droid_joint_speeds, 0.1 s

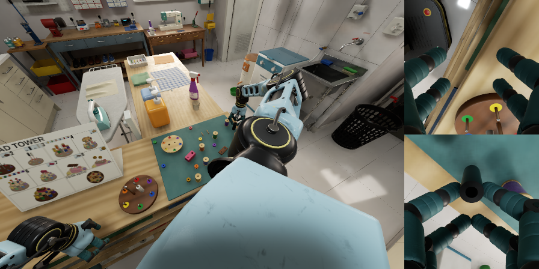R joints 94 98 -136 60 113 -54 -55, 215 -710 64, 0 0 -100, 98 18 0, 16, tips 19 -16 131, 19 16 131, -19 7 128, -19 -8 128. L joints 94 26 -127 100 -93 54 65, 424 107 77, -1 0 -100, 99 -14 -1, 48, tips 19 32 131, 19 -32 131, -19 -32 131, -19 32 131. Torso joints 889. Base. Head -60 50. Camera 92 -69 684, 32 -55 -77, -86 -51 0

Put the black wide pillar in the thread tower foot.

[-0.52, 0.45, 1.07, 1.00, -0.74, -0.34, 0.40, 0.99, 0.000, 0.000, 0.000, 0.000, 0.000, 0.000, 0.000, 0.000, 0.000, 0.000, 0.000, 0.000, -0.01, 0.00, 0.00, -0.01, 0.00, -0.01, -0.01, 0.57, 0.000, 0.000, 0.000, 0.000, 0.000, 0.000, 0.000, 0.000, 0.000, 0.000, 0.000, 0.000, 0.003, 0.000, 0.000, 0.00, 0.00, 0.00]
